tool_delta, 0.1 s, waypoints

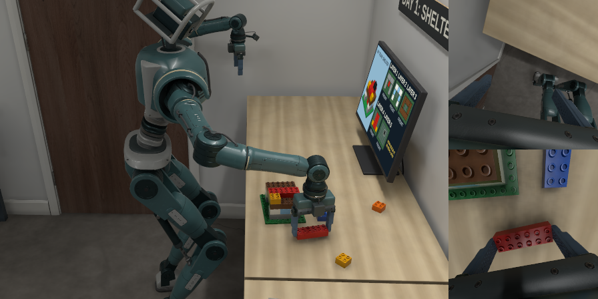R 250 904 1181, 0 100 0, 98 0 19, 95. L 56 732 2143, 1 100 0, 13 0 -99, 110. Base. Camera 934, 0 47 88, 100 1 0

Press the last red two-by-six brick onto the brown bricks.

R507498461500500500491 L500500500500499500500 B500500500
